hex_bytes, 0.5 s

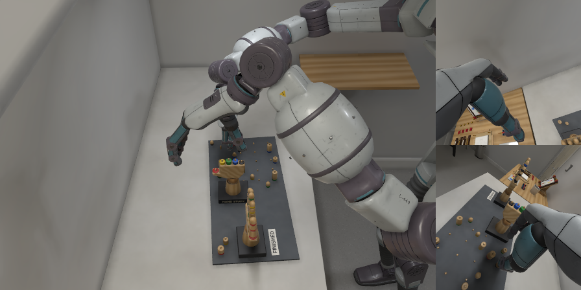R -11 1055 1116, -1 100 0, -4 0 -100, 34, tips 21 18 153, 22 89 155, 8 55 93. L -53 645 655, 0 100 0, 99 0 13, 119, tips 22 14 152, 30 -130 154, 6 -130 154. Base. Camera 1215, -4 69 72, 100 5 0

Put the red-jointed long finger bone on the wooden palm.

8047DAB5B800800800D757FE8398008087CB8028017F2800800800800800800800000800800800800800800800800800800800800
